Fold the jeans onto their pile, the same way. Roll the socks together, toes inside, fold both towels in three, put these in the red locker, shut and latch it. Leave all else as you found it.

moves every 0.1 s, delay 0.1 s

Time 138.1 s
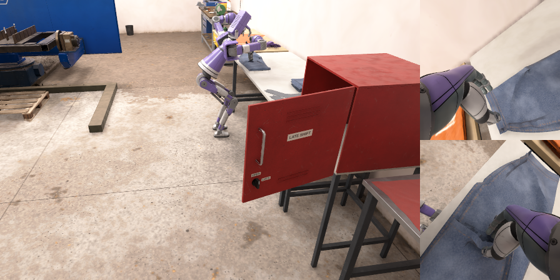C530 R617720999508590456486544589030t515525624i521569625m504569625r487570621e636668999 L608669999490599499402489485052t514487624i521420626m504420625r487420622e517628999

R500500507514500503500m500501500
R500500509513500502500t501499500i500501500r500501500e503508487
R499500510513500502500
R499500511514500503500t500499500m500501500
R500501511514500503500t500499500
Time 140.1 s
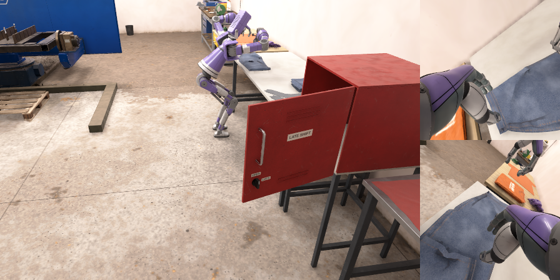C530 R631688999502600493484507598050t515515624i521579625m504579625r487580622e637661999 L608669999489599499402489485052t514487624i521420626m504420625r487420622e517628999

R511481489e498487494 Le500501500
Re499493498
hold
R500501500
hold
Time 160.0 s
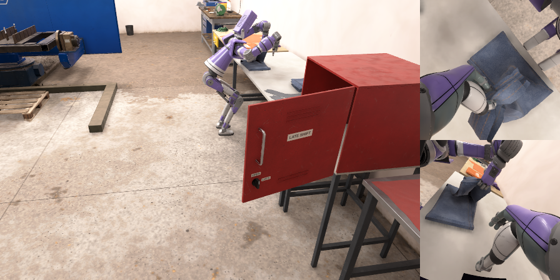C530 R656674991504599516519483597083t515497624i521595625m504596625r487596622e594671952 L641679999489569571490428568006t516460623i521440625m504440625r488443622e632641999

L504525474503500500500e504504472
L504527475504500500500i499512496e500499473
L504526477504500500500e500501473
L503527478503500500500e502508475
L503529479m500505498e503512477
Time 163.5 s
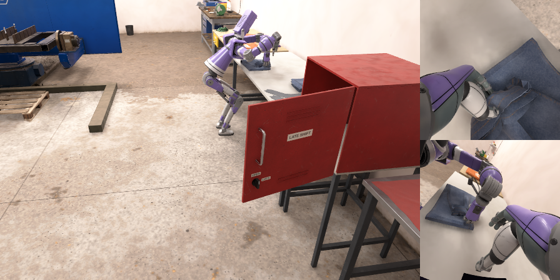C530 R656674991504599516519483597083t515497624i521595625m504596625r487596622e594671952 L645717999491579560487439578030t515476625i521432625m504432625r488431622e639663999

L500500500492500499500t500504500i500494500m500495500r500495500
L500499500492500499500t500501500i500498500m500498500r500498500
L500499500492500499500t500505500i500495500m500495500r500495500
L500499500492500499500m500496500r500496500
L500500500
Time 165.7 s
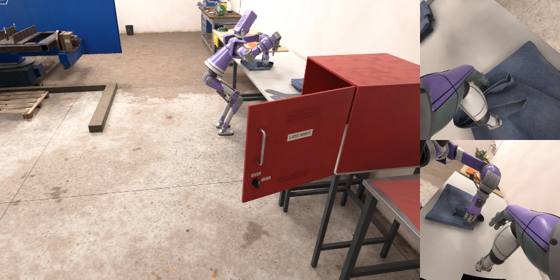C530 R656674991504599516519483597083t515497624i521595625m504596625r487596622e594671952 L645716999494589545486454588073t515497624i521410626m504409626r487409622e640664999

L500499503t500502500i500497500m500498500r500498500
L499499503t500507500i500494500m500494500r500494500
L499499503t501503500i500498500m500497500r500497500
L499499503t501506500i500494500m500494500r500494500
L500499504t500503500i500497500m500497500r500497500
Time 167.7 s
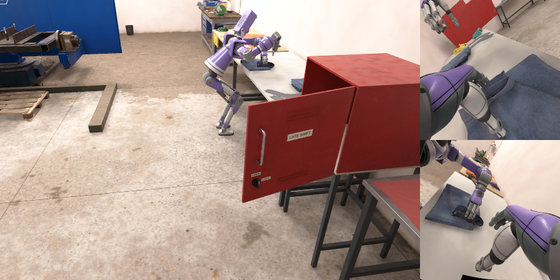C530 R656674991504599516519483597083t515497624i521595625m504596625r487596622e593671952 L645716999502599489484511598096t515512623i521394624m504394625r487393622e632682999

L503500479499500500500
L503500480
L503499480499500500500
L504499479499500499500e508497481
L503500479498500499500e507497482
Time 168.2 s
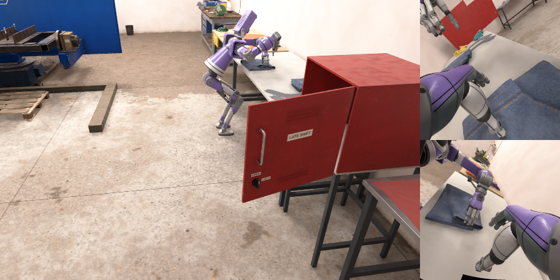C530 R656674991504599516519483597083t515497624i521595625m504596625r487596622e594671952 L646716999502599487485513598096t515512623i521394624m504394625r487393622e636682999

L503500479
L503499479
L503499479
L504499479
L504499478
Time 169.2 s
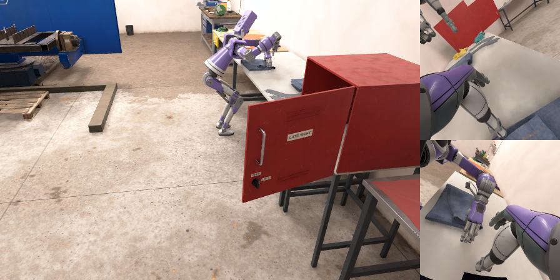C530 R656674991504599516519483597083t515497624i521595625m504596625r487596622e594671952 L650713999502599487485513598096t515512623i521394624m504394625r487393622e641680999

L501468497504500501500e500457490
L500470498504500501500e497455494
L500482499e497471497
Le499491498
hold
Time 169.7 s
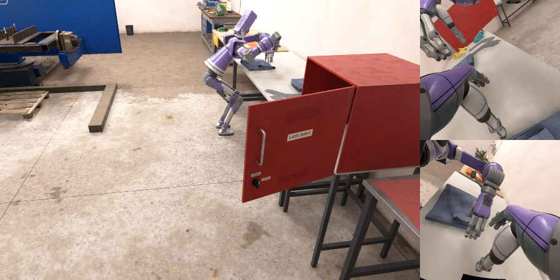C530 R656674991504599516519483597083t515497624i521595625m504596625r487596622e594671952 L650702999501600493485507599096t515512623i521394624m504394625r487393622e640664999

L500499500
hold
hold
L500492511501499500500t500497501i500502501m500501500r500502500
L499484523502498500500t500491502i500505501m500503500r500505500
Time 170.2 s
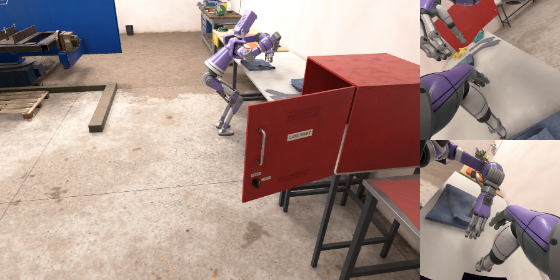C530 R656674991504599516519483597083t515497624i521595625m504596625r487596622e594671952 L650701999501600493484507599096t515511623i521395624m504394625r487394622e640663999

L498476534502497500500t500497501i500503501m500504500
L497472540503497501500t500493501i500504501m500504500r500505500
L497471544503497501500t500499500i500503500m500502500r500501500e490483536
L497474545503497501500t500497500i500504500m500505500r500504500e488485537
L497477545503497501500t500499499i500503499r500504500e487489535
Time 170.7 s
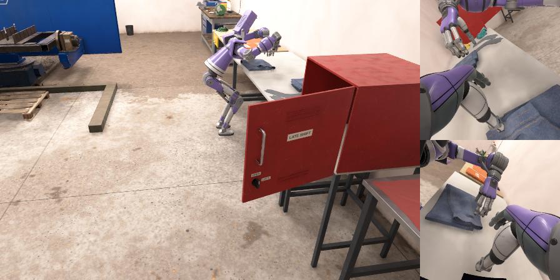C530 R656674991504599516519483597083t515497624i521595625m504596625r487596622e594671952 L648687999501600497479503598088t515504625i521402626m504400625r487400622e635655999

L498480546503496501500t500497500i500503500m500505500r500504500e486493535
L498482547502495501500t500497500m500501500r500503500e483494537
L497484548501493501500t500490501i500506501m500504500r500503500e479495540
L497486549501492501500t500501500i499500500m500501500
L498486550501492500500t500495500i500503500m500503500r500503500
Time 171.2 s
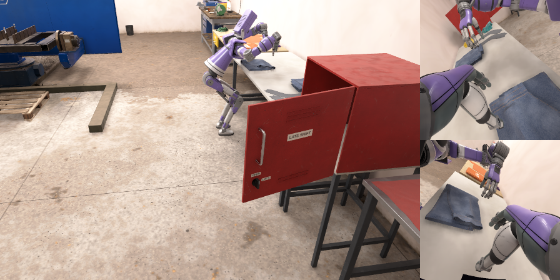C530 R656674991504599516519483597083t515497624i521595625m504596625r487596622e594671952 L647678999500600500468500595075t515497625i521408626m504406625r487406622e626653999

L498487549500493500500t500502499i500499499r500501500
L498487549500493501500t500500499r500503500
L498488551501492501500t500492500i500505500m500504500e469501532
L498489551501492500500t500498500i500504500r500503500
L498490552501492500500t500495500i500504500
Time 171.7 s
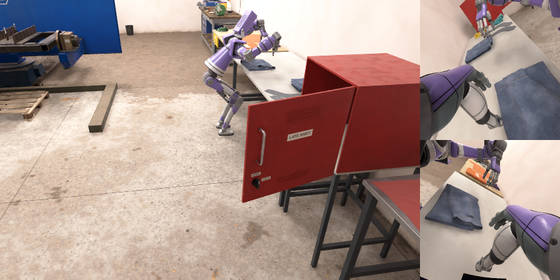C530 R656674991504599516519483597083t515497624i521595625m504596625r487596622e594671952 L646671999501600500455501589067t515493625i521411625m504410625r487409622e610655999

L498491551501492501500t500501500m500502500
L499492552500492501500t500497500i500502500r500502500
L498493553500493500500t500501500m500503500r500502500e467508520
L498495553501493500500t500497500i500502500m500501500r500503500e465505518
L498496553501492500500t500492500i500505500m500503500e468507515
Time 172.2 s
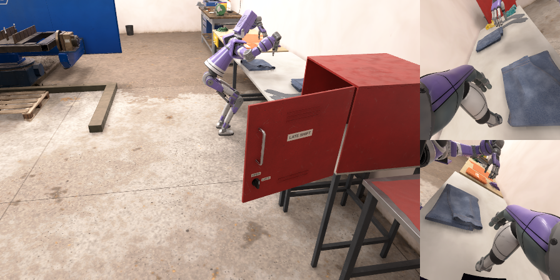C530 R656674991504599516519483597083t515497624i521595625m504596625r487596622e594671952 L645667999501600500443500582063t515492625i521414625m504413625r488412622e592659999

L499498544501493500500t500499500i500502500m500501500e475508511
L500500531500496501500t500503500i500499500m500501500
L500499516
L500499505501499500500
L500500500
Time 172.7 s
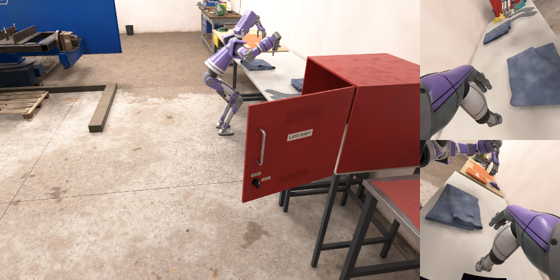C530 R656674991504599516519483597083t515497624i521595625m504596625r487596622e594671952 L644666999500600500437500578062t515491625i521415625m504414625r488414622e585662999

hold
R500501502t500501500
R497505510501498500500
R494510520501495500500i500499500r500499500
R491516529501492500500t500501500m500499500
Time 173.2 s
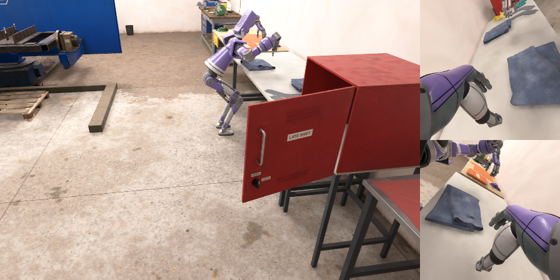C530 R655676995503598517516483597082t515498624i521595625m504596625r487596622e592671952 L644666999500600501437500578062t515492625i521415625m504414625r488414622e585662999

R490520536502491500500r500498500
R489522537503491500500t500506500i499497500m500498500
R489523537503490500500t500502500i500499500m500498500
R489524537503490500500t500506500i500496500m500497500r500499500
R488525537503490500500t500499500i500499500m500498500r500498500
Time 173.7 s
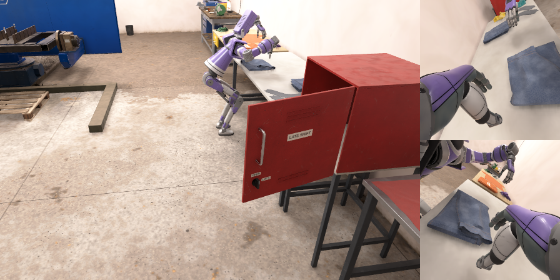C530 R649687999500598521499479598075t515503625i521592625m504593625r487594622e592672952 L644666999500600501437500577062t515492625i521415625m504414625r488414622e585662999

R488525535503490500500
R488526535503491500500i500501500
R488527536502494500500
R487527537
R486529536
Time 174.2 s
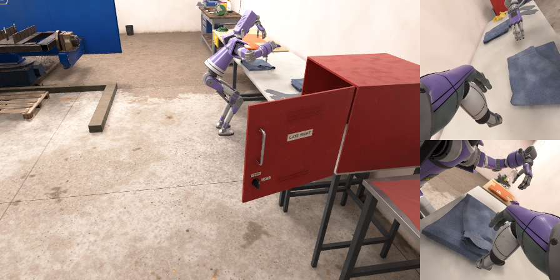C530 R643702999497597524486476596075t515502625i521592625m504592625r487593622e597674953 L644666999500600501437500577062t515492625i521415625m504414625r488414622e585662999

R487531533
R492534522
R496536512
R498532504
R499526501
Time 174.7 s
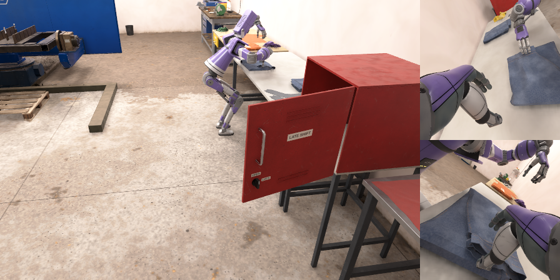C530 R639719999496597524486476596075t515502625i521592625m504592625r487593622e600678954 L644666999500600501437500578062t515492625i521415625m504414625r488414622e585662999

R500514500
R501505500
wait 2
R500500500
R500503501
R500506501
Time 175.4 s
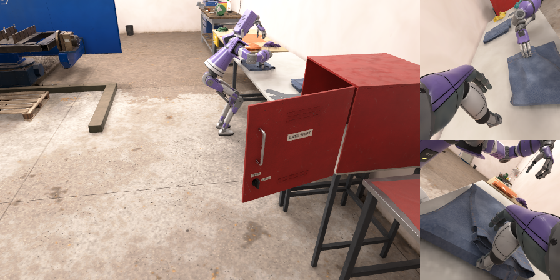C530 R639723999497597524487476596076t515502625i521592625m504592625r487593622e600679954 L644666999500600501437500577062t515492625i521415625m504414625r488414622e585662999

R500507501
R499507502
R499505502
R500504501
hold
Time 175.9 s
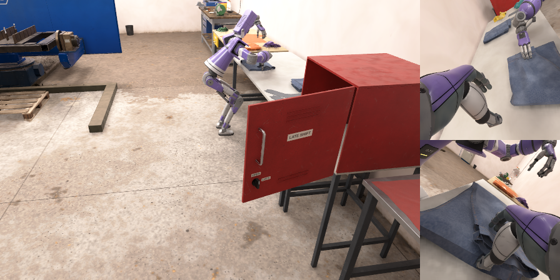C530 R639726999497597524487476596076t515501624i521592625m504592625r487592622e601679954 L644666999500600501437500577062t515492625i521415625m504414625r488414622e585662999

R500502500r500501500
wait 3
R500503501
hold
R500502500
hold
hold
R500499500498500500500t500499500i500502500m500501500r501502500
R500496500496500500500t500497500i500503500m500503500r501503500
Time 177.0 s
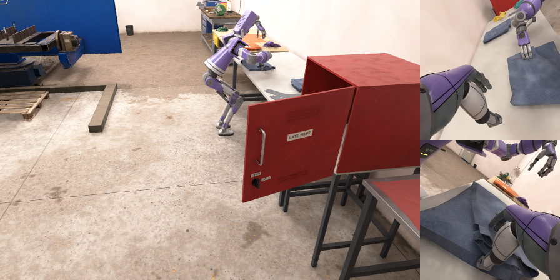C530 R639726999497597522487478597076t515501624i521592625m504592625r488593622e601680954 L644666999500600501437500577062t515492625i521415625m504414625r488414622e585662999

R500494500495500500500r500503500
R500494499495500500500t500497500i500502500m500503500r500503500
R500496498t500497500i500503500m500503500r500503500
R501498497499500500500r500502500
R501499497t500497500i500504500m500504500r500503500
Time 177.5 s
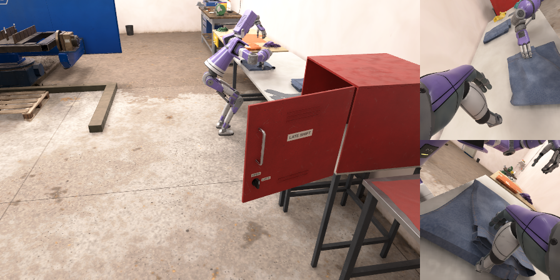C530 R639723999497599516487484598086t515496624i521597625m504597625r488598622e602680954 L644666999500600501437500577062t515492625i521415625m504414625r488414622e585662999

R500500497m500503500
R500500497t500496500i500504500m500504500r500504500
R500501497
R501502498
R500504499501500500500
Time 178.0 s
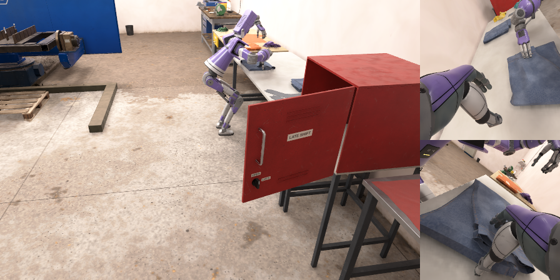C530 R639724999497599516487484598096t515491624i521603625m504602625r488602622e601679954 L644666999500600501437500578062t515492625i521415625m504414625r488414622e585662999

R500505500502500500500
R500505500
R500505500501500500500
R500504500502500500500
R500503500
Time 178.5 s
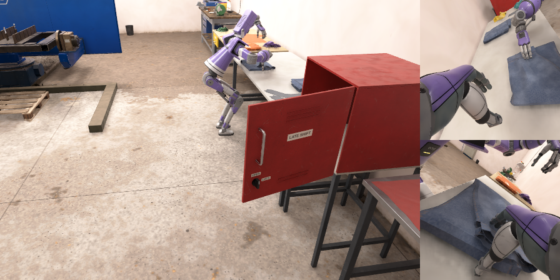C530 R639726999497598519487481597096t515491624i521603625m504602625r488603622e600679954 L644666999500600501437500577062t515492625i521415625m504414625r488414622e585662999

Rr499500500
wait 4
R500501500i499499500
R500502500
R500502500
R500502500r501500500
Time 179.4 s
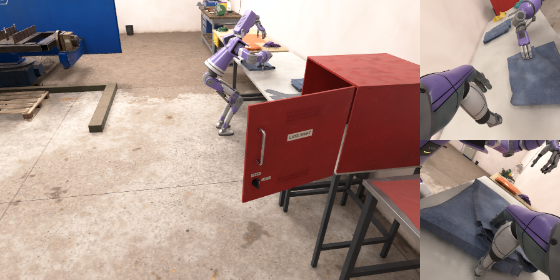C530 R639727999497598519487480597096t515491624i520602625m504602625r487603622e600679954 L644666999500600501437500577062t515492625i521415625m504414625r488414622e585662999

Rm501501500
hold
R500502501i501500500
Rt501501500
R500502500
hold
Rm499500500r499499500
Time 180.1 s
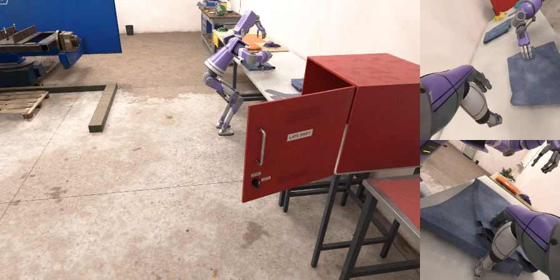C530 R639727999498598519487481597096t515491624i521602625m505603625r488603622e600679954 L644666999500600501437500577062t515492625i521415625m504414625r488414622e585662999

Rt500502501
R500503501499500501500t500504501i500498500m499498500r499498500
R500503501497500500500t500504501i500498501
R500503501t500503501m500499500r500496500
R500502502t500511502i500493501m500497500r501494500
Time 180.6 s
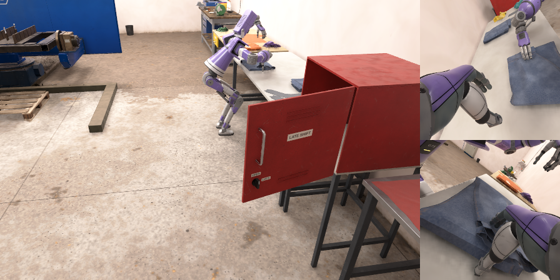C530 R639727999498599516486484598095t515492624i521601626m504602625r487601621e601680954 L644666999500600501437500577062t515492625i521415625m504414625r488414622e585662999

R499502502t500521503i499488502m500494501
R499502502501500501500t501535502i499481502m500490501r500497500
R500503502t501531500i499483501m500491500r500498500
R500503502t502532496i500481500m500490500r500498500
R500502502501500500500t502524493i500479498m500487499r500496500
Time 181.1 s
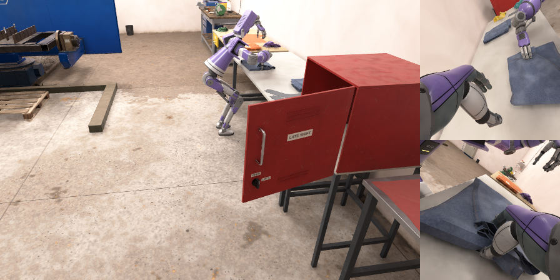C530 R639727999497598518487482597047t516527626i520586627m504592625r488595621e602680954 L644667999500600501437500577062t515492625i521415625m504414625r488414622e585662999

R499502502t502522489i500473494m500477497r500491500
R499503501500500500500t501510493i500479495m500483498r500493500
R500503501500500500500t499490501i500494498m500497500r500498500
R500503501501500500500t499482504i500501500m500499501r500493500
R499503501t499475503i500509500m500506501r500498500
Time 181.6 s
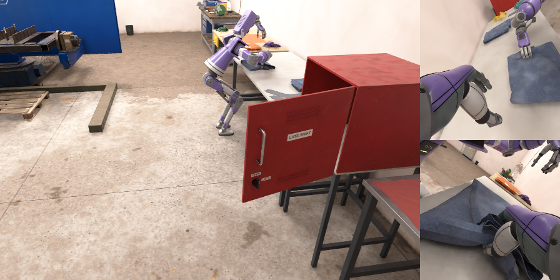C530 R639727999497598520487479597034t516528623i521575625m504578625r488586621e602681954 L644666999500600501437500578062t515492625i521415625m504414625r488414622e585662999

R499503502500500501500t499484502i500505501m500501501r500494500
R499502503501500501500t499484500i501510501m500507501r500502500
Rt499492499i501505500m500503500r499500500
R500503502501500500500t499492499i501505499m500504500r500502500
R500503503t500501500i500501500m500499500r500498500
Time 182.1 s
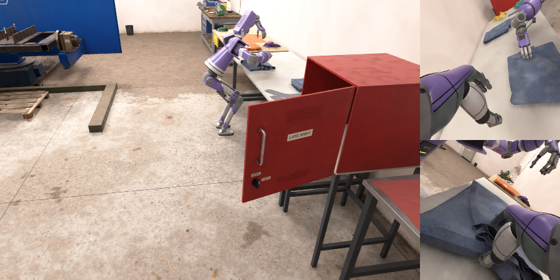C530 R639727999497597522487478597060t515508624i521584625m504582625r487584621e602681954 L644666999500600501437500577062t515492625i521415625m504414625r488414622e585662999

R499502503502500501500t500515500i499494500m500496500r500494500
Rt501530496i499486499m500492499
R499503503502500501500t503541490i499479497m500489498r500496500
R499502503502500500500t503534489i500479496m500487498r500493500
R500501502503500500500t502517494i500486497m500489498r500491500
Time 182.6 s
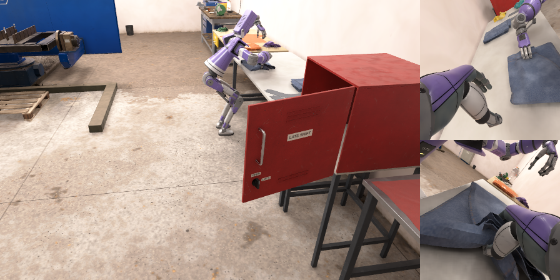C530 R638727999496597525487474596020t516538620i521571625m504574624r487577622e603681955 L644666999500600501437500577062t515492625i521415625m504414625r488414622e585662999

R500502502t501509498i500489498m500491499r500493500
R499503502502500501500t500498501i500495499m500497500r500498500
R499502503503500501500t499489503i500500501m500500501r500501500
R500502502503500501500t499487503i500503501m500502501
R500502502503500501500t499491502i500501501m500499501r500499500
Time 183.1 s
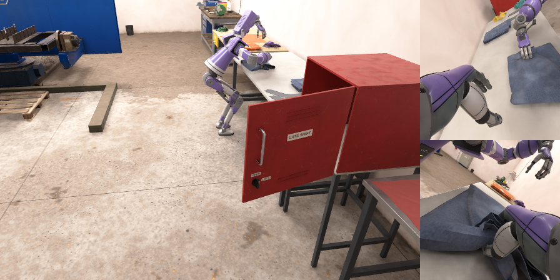C530 R638727999495595531487469594031t516525624i521570625m504572625r487573622e602681954 L644666999500600501437500578062t515492625i521415625m504414625r488414622e585662999

R499502503503500500500t499496501
R499503503503500501500t499501500m500499500r500495500
R499503503504500501500t500516497i500493499m500497499r500494500
R499503502504500501500t502529491i500486496m500494497
Rt504539484i500479493m500490497r500497500
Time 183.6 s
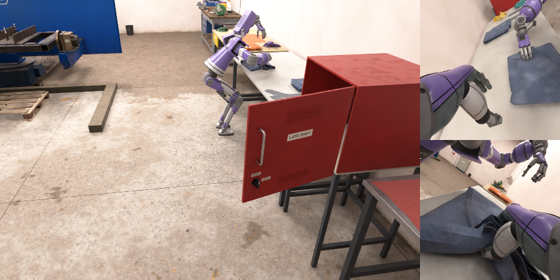C530 R638727999495593536488463592021t515531623i521566625m504568624r487567622e601681954 L644667999500600501437500577062t515492625i521415625m504414625r488414622e585662999

R500501501m500490497r500497500
R500502501i499481493r500496499
Rt503528487i499480493m501490497r500495499
Ri499479493m501489497
Rt504529486r500495499
hold
Rt503530486i499478492m500489496
Rr501495499
Rm500488496r501493498
Rt503530485
hold
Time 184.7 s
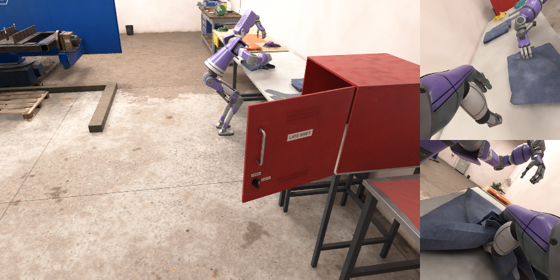C530 R638726999495593537487462592014t516536622i520565625m504565625r488563622e601681954 L644666999500600501437500577062t515492625i521415625m504414625r488414622e585662999

Ri498477492r501493498
hold
Rt503531485
hold
Rm500488496
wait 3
R500499501500500500500
R500495501502500500500
R499490501503500501500
R499486500504500501500t504532484i500477491m501488495r500494498
R500484501504501501500
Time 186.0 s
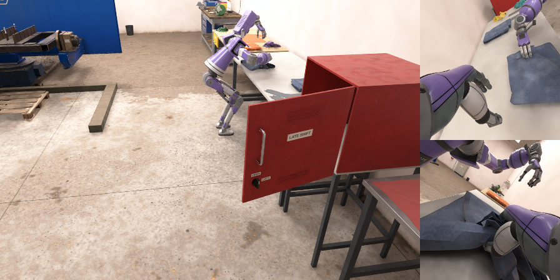C530 R638722999494591541487458590013t516537622i521565625m504564625r488562622e601681954 L644666999500600501437500577062t515492625i521415625m504414625r488414622e585662999

R500483501504501500500i499476491
R500482501504500500500r501494498
R499483500505500500500
R500487500504500501500
R500490500503500501500
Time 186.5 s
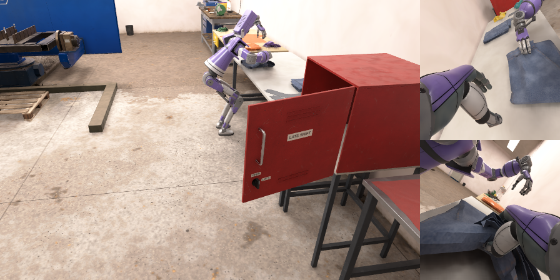C530 R638714999493588548488452587013t517537622i522565626m504564625r488561622e599678953 L644666999500600501437500578062t515492625i521415625m504414625r488414622e585662999

R500494500
hold
R500499500
hold
R500498500
R500491499
R501481499499500499500
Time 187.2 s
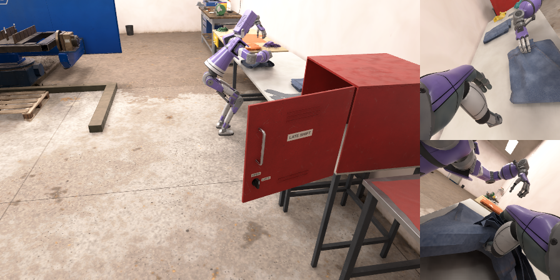C530 R638712999493587549488451586013t517537622i522565626m504564625r488561622e599678953 L644667999500600501437500577062t515492625i521415625m504414625r488414622e585662999

R502472499498500499500
R503467499497500499500
R504464498t503532484
R505465498498501500500
R505465497498501500500
